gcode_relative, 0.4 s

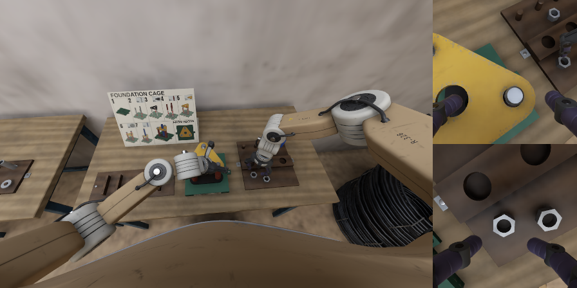R 371 -220 71, -1 0 -100, -56 -83 1, 46, tips 0 -32 146, 0 31 147. L 373 -26 169, 40 -35 -85, -52 -85 11, 86, tips 0 50 146, 0 -52 146. Base. Head -5 57. Camera 85 -7 774, 54 -5 -84, -9 -100 0

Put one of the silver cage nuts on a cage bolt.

T1 G91 G1 X0.0 Y0.0 Z0.0 A0.0 B0.0 C0.0 S46.5
T2 G91 G1 X1.1 Y11.1 Z41.0 A-0.4 B-1.5 C-2.7 S82.9
T2 M100 (index) 0.0 3.1 -0.3
